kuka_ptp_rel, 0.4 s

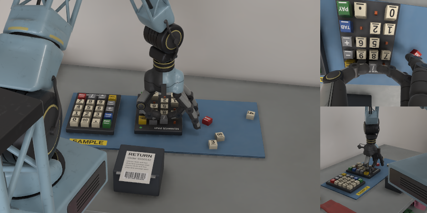R joints -11 47 -17 113 27 22 41, 657 -38 46, 1 -4 -100, 39 -92 4, 16, tips 0 -22 158, 30 95 176, 0 17 161, -30 95 176. Torso joints 580. Camera -520 -524 998, 75 32 -58, 41 -91 3

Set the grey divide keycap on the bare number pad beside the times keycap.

PTP_REL {A1 -1.16, A2 -0.94, A3 -1.43, A4 0.35, A5 -0.72, A6 0.43, A7 0.71}
GRIP(26.9)
SET_thumb({thumb_x 0.0, thumb_y -5.1, thumb_z 0.4})
SET_index({index_x 0.0, index_y 8.1, index_z -4.3})
SET_middle({middle_x 0.0, middle_y 4.9, middle_z 0.0})
SET_ring({ring_x 0.0, ring_y 8.8, ring_z -4.4})
